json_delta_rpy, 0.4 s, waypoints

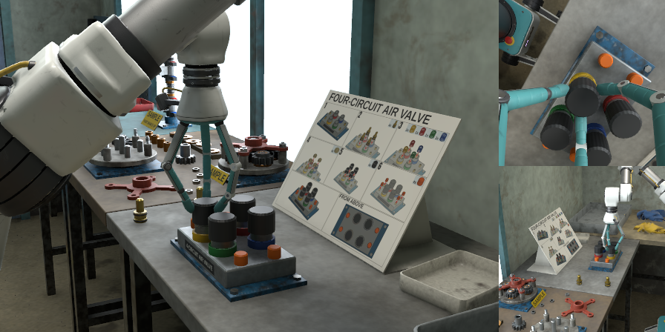R 423 50 101, 0 0 -100, 100 -1 0, 39, tips 0 -25 198, 23 14 199, -23 12 199. Camera -18 -870 433, 48 84 -25, 87 -50 0

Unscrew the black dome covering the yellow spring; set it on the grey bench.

{"arm": {"position": {"x": 0.2, "y": 0.8, "z": 0.5}, "rotation": {"roll": 0.1, "pitch": 0.0, "yaw": 55.8}, "grip": 0.14, "thumb": {"thumb_x": 0.0, "thumb_y": 14.2, "thumb_z": -4.2}, "index": {"index_x": -19.4, "index_y": -13.4, "index_z": -6.7}, "middle": {"middle_x": 21.0, "middle_y": -9.0, "middle_z": -6.0}}}
